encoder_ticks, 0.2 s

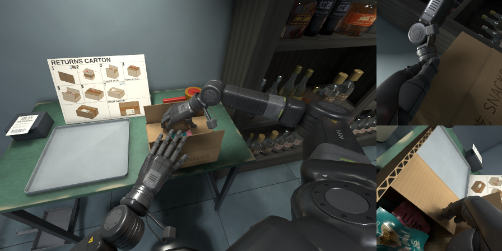R joints 62 66 -63 105 86 -51 -39, 496 -277 871, 25 -11 -96, 41 91 0, 96, tips 14 -19 119, 21 93 127, 4 107 125, -13 107 122, -28 104 102. L joints 36 18 -76 118 -26 -38 39, 372 -159 887, 63 -47 -62, -19 67 -71, 30, tips 55 -104 74, 27 -145 95, 5 -153 102, -18 -145 98, -40 -121 88. Torso joints 261. Base. Head -32 42. Camera 94 -47 1353, 58 -40 -71, -53 -84 3
2748,2800,1328,3237,3023,1469,1604,96,14,-19,119,21,93,127,4,107,125,-13,107,122,-28,104,102,2454,2255,1186,3391,1756,1618,2495,30,55,-104,74,27,-145,95,5,-153,102,-18,-145,98,-40,-121,88,261,0,0,2048,1679,2527

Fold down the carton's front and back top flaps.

2746,2800,1327,3236,3024,1471,1601,96,15,-17,120,21,94,126,4,106,126,-12,106,121,-28,104,102,2456,2240,1201,3332,1744,1667,2510,30,56,-104,74,27,-145,94,5,-153,102,-18,-145,98,-40,-122,85,261,0,0,2048,1680,2527
